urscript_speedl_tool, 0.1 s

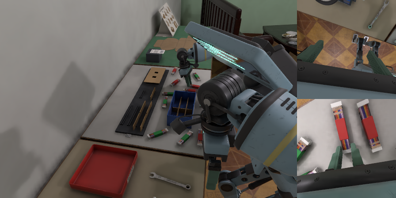R 241 757 1304, 26 96 -12, -43 1 -90, 22. L 133 451 376, 0 100 0, 15 0 99, 110. Base. Camera 781, -2 55 83, 100 4 0

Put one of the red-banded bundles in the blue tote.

speedl(in_tool([0.011, 0.000, -0.039, 0.00, 0.00, 0.00]), a=5) # right
rq_move(209) # right
speedl(in_tool([0.000, 0.000, 0.000, 0.00, 0.00, 0.00]), a=5) # left
rq_move(0) # left
set_base([0.000, 0.000, 0.00])
